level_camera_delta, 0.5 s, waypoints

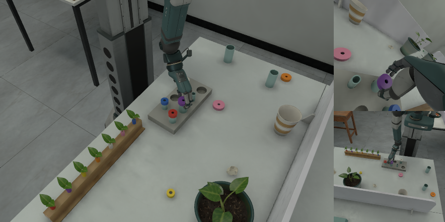R 69 843 776, 0 100 0, 39 0 -92, 51, tips 15 14 125, 24 80 126, 7 80 125. Base. Camera 938, 0 76 65, 100 0 0

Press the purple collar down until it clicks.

R500481503500500500499t500500500i500500500m500501500
